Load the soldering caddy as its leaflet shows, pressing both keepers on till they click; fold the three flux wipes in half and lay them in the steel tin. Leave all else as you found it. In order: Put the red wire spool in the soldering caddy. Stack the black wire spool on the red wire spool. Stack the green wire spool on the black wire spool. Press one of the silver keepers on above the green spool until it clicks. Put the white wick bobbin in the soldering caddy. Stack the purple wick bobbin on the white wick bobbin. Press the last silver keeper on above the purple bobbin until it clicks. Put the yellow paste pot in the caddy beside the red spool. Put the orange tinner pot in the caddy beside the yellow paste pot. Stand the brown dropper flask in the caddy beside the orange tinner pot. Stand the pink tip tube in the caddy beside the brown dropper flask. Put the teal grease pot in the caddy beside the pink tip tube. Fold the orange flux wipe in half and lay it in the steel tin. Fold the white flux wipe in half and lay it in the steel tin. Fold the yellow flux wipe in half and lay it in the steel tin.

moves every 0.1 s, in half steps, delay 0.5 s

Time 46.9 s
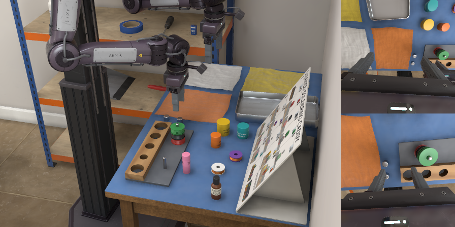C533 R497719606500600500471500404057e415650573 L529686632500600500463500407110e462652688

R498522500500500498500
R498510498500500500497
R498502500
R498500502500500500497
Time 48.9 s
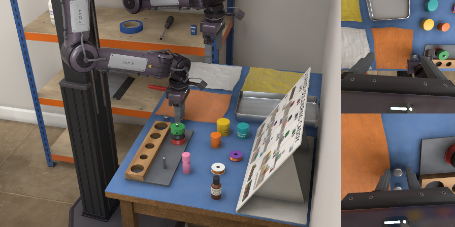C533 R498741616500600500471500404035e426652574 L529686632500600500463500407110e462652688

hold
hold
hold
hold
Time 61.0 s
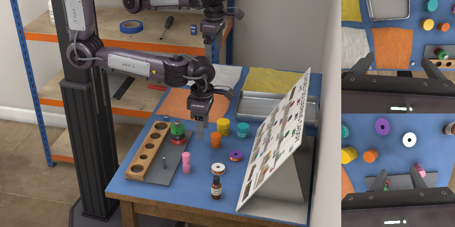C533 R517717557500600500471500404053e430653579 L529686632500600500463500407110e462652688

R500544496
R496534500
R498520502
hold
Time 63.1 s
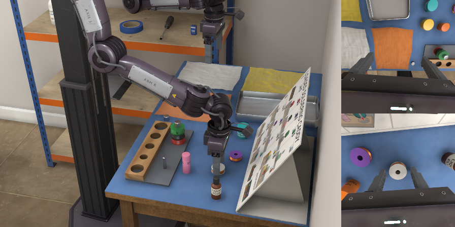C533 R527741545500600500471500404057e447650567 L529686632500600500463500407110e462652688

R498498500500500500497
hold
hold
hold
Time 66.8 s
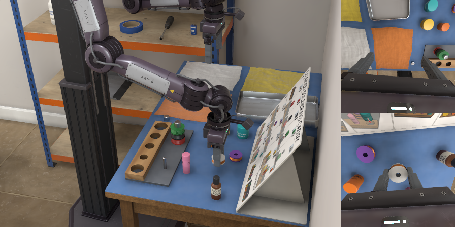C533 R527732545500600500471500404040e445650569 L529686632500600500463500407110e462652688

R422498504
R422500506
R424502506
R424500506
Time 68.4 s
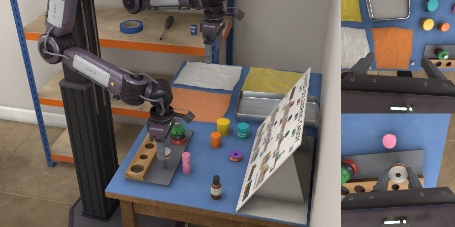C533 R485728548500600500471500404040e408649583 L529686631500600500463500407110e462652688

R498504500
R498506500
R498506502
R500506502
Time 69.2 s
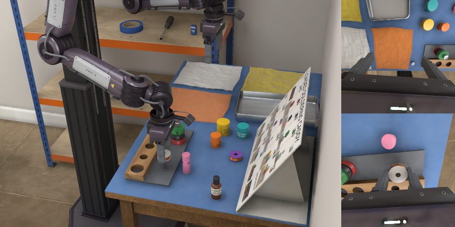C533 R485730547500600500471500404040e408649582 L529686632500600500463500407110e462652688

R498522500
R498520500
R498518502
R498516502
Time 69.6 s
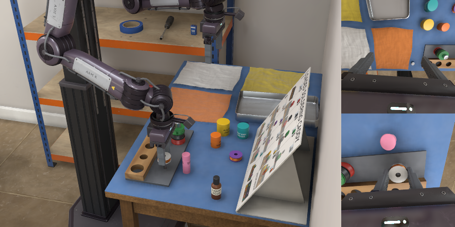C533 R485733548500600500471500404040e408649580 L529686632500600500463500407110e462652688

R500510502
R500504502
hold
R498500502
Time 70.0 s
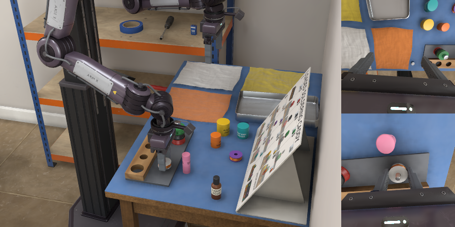C533 R485739547500600500471500404040e409649577 L529686632500600500463500407110e462652688

hold
hold
R498498500500500500516
hold
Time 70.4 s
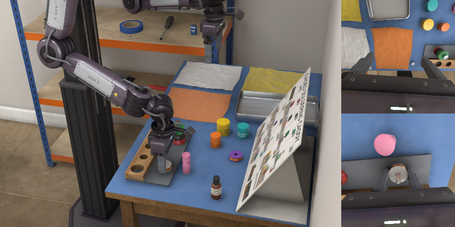C533 R485741548500600500471500404040e409649576 L529686632500600500463500407110e462652688

hold
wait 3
R500500502
hold
hold
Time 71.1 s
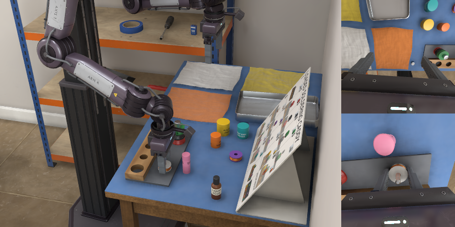C533 R485741547500600500471500404040e409649576 L529686632500600500463500407110e462652688

hold
R498490502
R498478502
R498460502
R498446502
R500434502
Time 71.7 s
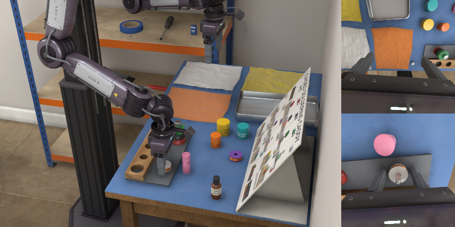C533 R485741548500600500471500404056e409649576 L529686632500600500463500407110e462652688

R506432504
R522448507
R543468512
R561484515
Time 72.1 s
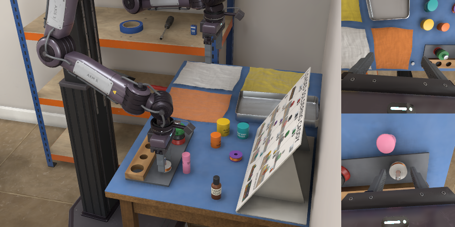C533 R485736548500600500471500404056e408649578 L529686631500600500463500407110e462652688

R569496517
R573498519
R573498519
R573498519
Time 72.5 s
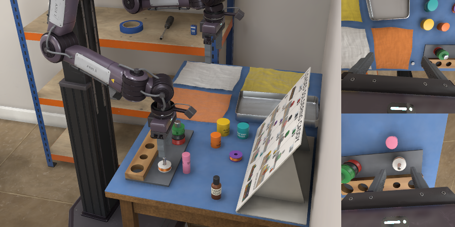C533 R487723548500600500471500404056e410650586 L529686632500600500463500407110e462652688

R573498519
R573498519
R573498519
R573498519
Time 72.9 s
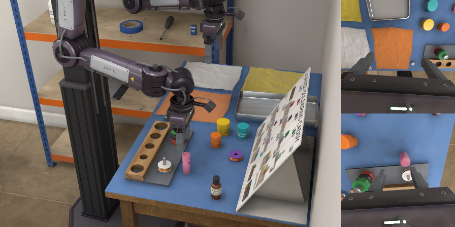C533 R502721551500600500471500404056e420652581 L529686631500600500463500407110e462652688

R571498519
R569500519
R563506517
R545520514
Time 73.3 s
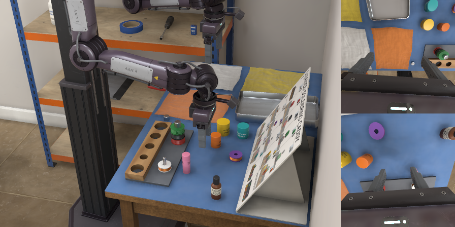C533 R519721555500600500471500404056e434653576 L529686632500600500463500407110e462652688

R524530509
R508528502
R500520500
R498510500
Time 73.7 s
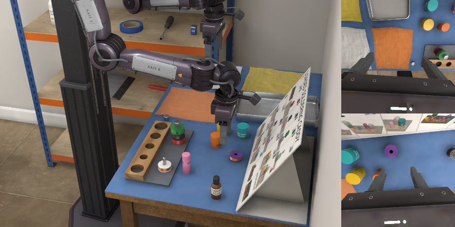C533 R535722559500600500471500404056e448651573 L529686632500600500463500407110e462652688

hold
R498498500
hold
hold
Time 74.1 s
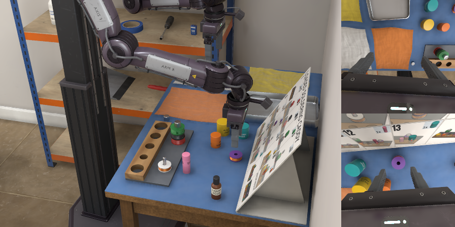C533 R542727561500600500471500404056e456648571 L529686632500600500463500407110e462652688

R498502502
R498508502
R498518500
R498528500
R498536500
R498540500
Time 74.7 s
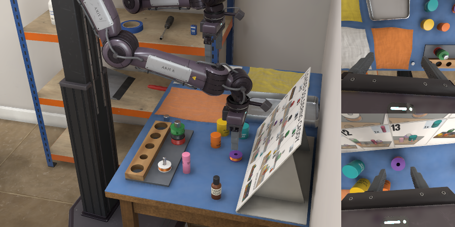C533 R542729561500600500471500404056e456648571 L529686632500600500463500407110e462652688

R500536502
R498530502
R498520500
R496512502
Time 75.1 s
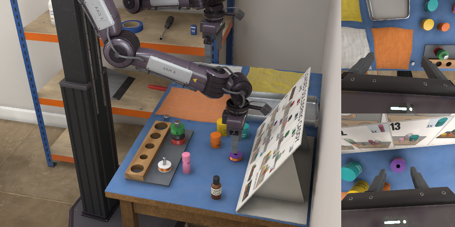C533 R542733561500600500471500404056e458647570 L529686632500600500463500407110e462652688

hold
hold
R498498500500500500497
hold
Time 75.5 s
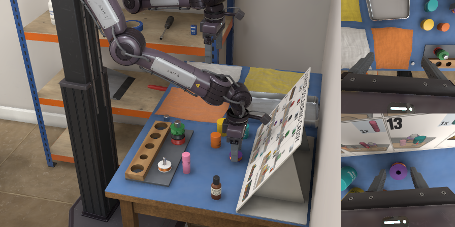C533 R542741560500600500471500404056e462645570 L529686632500600500463500407110e462652688

hold
R498498502
R498498502500500500497
hold
R498498500500500500497
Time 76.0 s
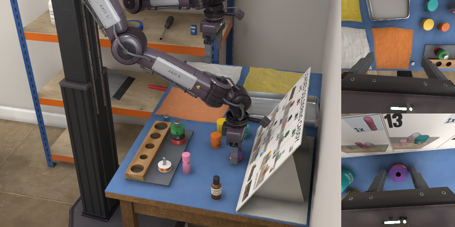C533 R542743561500600500471500404056e463645570 L529686632500600500463500407110e462652688

hold
R498498502500500500497
hold
R498498500500500500497
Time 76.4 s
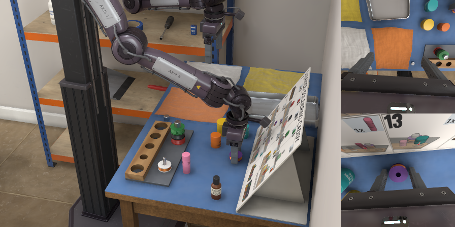C533 R542743561500600500471500404050e463645570 L529686632500600500463500407110e462652688

hold
R498498500500500498497
hold
hold
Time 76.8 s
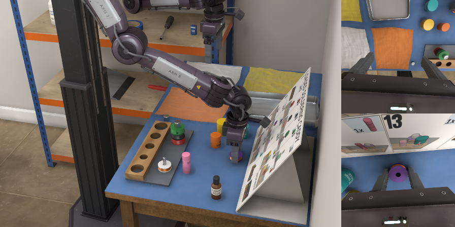C533 R542743561500600500471500404044e464645570 L529686632500600500463500407110e462652688

hold
R498492500
R498482500
R498468502
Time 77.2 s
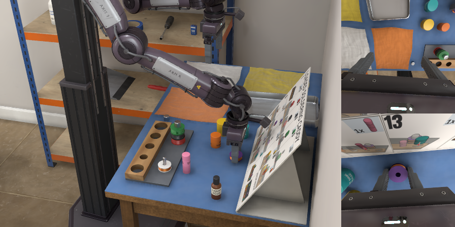C533 R542743561500600500471500404041e463645570 L529686632500600500463500407110e462652688

R496456502
R496442500
R496434500
R492434498
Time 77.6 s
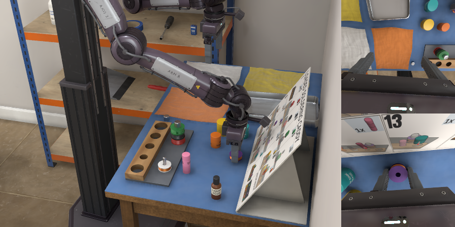C533 R542742560500600500471500404041e463645570 L529686632500600500463500407110e462652688

R484440497
R462462492
R439484487
R427498483
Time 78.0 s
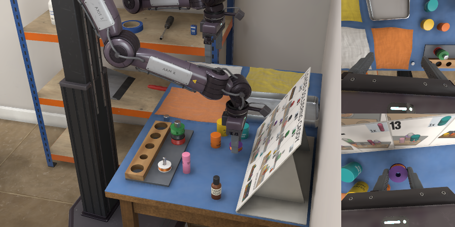C533 R542731561501600500471500404041e457647570 L529686632500600500463500407110e462652688

R425500484
R425500486
R425500486
R425500484
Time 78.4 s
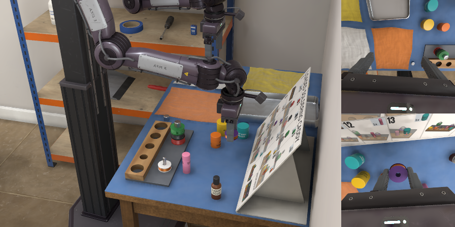C533 R536721559501600500471500404041e450650573 L529686632500600500463500407110e462652688

R425500484
R425500484
R425500486
R427498485
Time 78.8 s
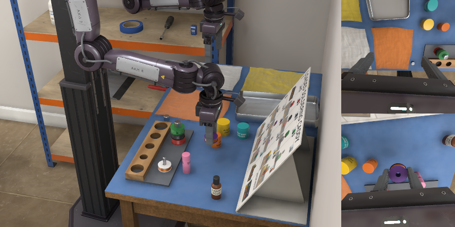C533 R520721556501600500471501404041e436653576 L529686632500600500463500407110e462652688

R429500485
R433506485
R441512489
R464524494e477494485
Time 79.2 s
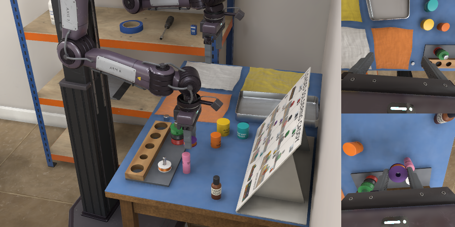C533 R504721552501600500471500404041e422652581 L529686632500600500463500407110e462652688

R484532497498500502500e488498469
R494528498e497498476
R498518502500500500500e499500488
Re502500494
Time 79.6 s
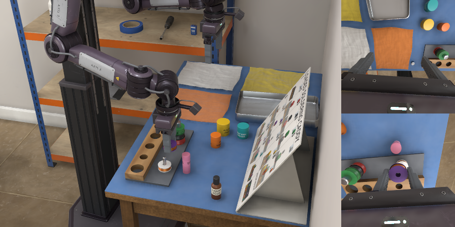C533 R489722548501600500471501404041e412650586 L529686632500600500463500407110e462652688

R498500502
hold
hold
R500500502
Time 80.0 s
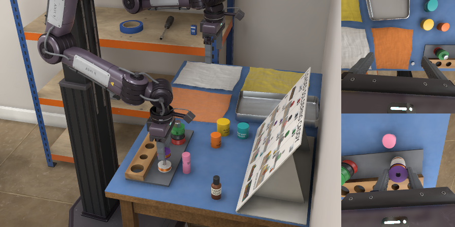C533 R485728547500600500471500404041e408649583 L529686631500600500463500407110e462652688

R500502502
R500502502
R500504502
R500506502
R498508502
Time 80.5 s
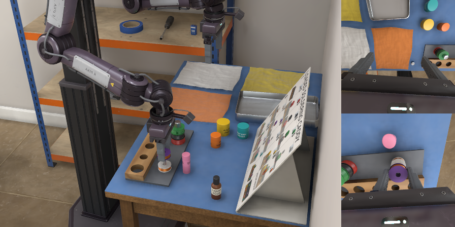C533 R485729548500600500471500404041e408649582 L529686632500600500463500407110e462652688

R498510500
R498512500
R500514500
R500516502
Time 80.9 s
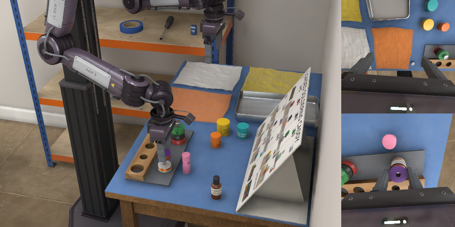C533 R485730548500600500471500404041e408649581 L529686632500600500463500407110e462652688

R498516502
R498514502
R498510502
R500504502
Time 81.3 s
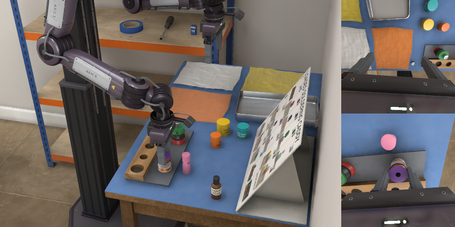C533 R485732548500600500471500404041e408649580 L529686632500600500463500407110e462652688

hold
hold
hold
R498500502500500500515
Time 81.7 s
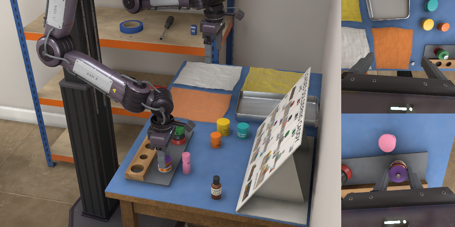C533 R485736548500600500471500404041e408649578 L529686632500600500463500407110e462652688

hold
hold
hold
hold
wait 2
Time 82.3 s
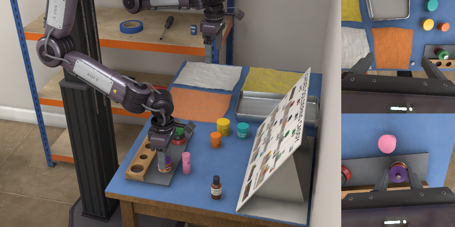C533 R485737548500600500471500404041e408649577 L529686632500600500463500407110e462652688

hold
R498490502
R498480502
R500466502
R500450500
R500438504
R498436508
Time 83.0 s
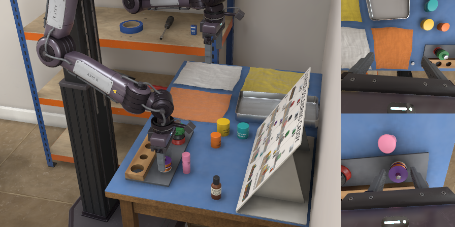C533 R485737548500600500471500404056e408649577 L529686632500600500463500407110e462652688

R497450522
R498468540500500500497
R499484556
R499494568
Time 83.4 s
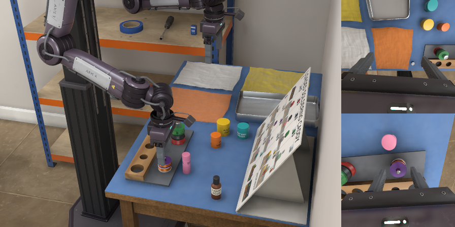C533 R485730548500600500471500404056e408649581 L529686631500600500463500407110e462652688

R499498572
R499500572
R499500572500500500497
R500498574
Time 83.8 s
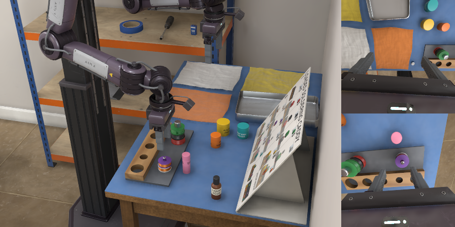C533 R485719552500600500471500404056e407648589 L529686632500600500463500407110e462652688

R500500574502500500497
R500500574
R499498572500500500497
R499498572
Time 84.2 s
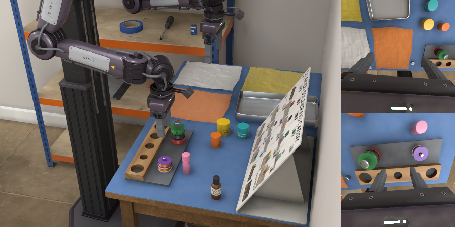C533 R485718568500600500471500404053e400646584 L529686632500600500463500407110e462652688

R500500574500500500497
R498500574
R497500572502500500496
R497498572
